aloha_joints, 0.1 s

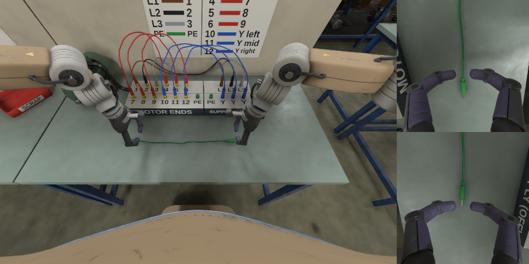R joints 84 24 -97 89 -69 -1 155, 407 -142 48, 0 20 -98, 100 -1 -1, 22, tips 0 -19 130, 0 20 131. L joints 96 35 -117 97 -55 7 149, 402 223 47, -1 -21 -98, -100 5 0, 22, tips 0 19 130, 0 -19 130. Torso joints 509. Base. Head 0 57. Camera 92 3 565, 54 0 -84, 0 -100 0
[1.669, 0.604, -2.035, 1.685, -0.964, 0.120, 2.606, 0.17, 0.000, 0.019, 0.130, 0.000, -0.019, 0.130, 1.471, 0.420, -1.695, 1.557, -1.209, -0.018, 2.702, 0.18, 0.000, -0.019, 0.130, 0.000, 0.020, 0.131, 0.509, 0.000, 0.000, 0.000, -0.001, 0.999]

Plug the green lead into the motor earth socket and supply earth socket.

[1.670, 0.598, -2.033, 1.686, -0.967, 0.118, 2.613, 0.17, 0.000, 0.019, 0.130, 0.000, -0.019, 0.130, 1.470, 0.428, -1.695, 1.561, -1.207, -0.018, 2.698, 0.18, 0.000, -0.019, 0.130, 0.000, 0.020, 0.131, 0.509, 0.000, 0.029, 0.000, 0.000, 0.998]
